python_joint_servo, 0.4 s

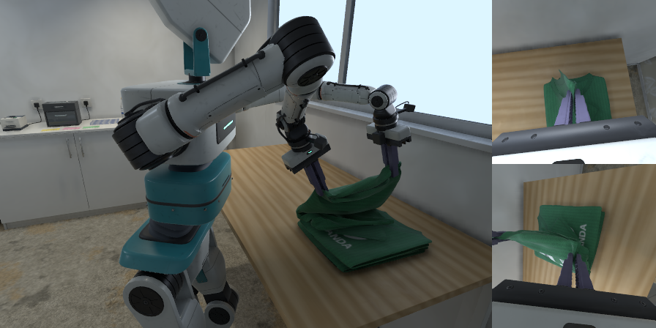R joints 120 0 -115 111 -100 52 -4, 412 100 976, 40 24 -88, -76 -45 -47, 8. L joints 100 29 -99 69 83 -80 -108, 647 229 1000, 30 13 -95, 51 -86 4, 7. Torso joints 380. Base. Camera 319 -704 1338, -16 93 -34, 98 17 0
right.servo_j([2.097, -0.001, -2.006, 1.930, -1.739, 0.906, -0.072])
right.gripper.move(0.008)
left.servo_j([1.740, 0.501, -1.736, 1.210, 1.442, -1.402, -1.877])
left.gripper.move(0.007)
torso.move(0.380)
base.move(0.000, 0.000, 0.000)

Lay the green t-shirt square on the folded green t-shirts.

right.servo_j([2.047, 0.070, -2.094, 1.988, -1.905, 0.854, -0.009])
left.servo_j([1.673, 0.418, -1.752, 1.161, 1.367, -1.323, -1.810])
left.gripper.move(0.008)
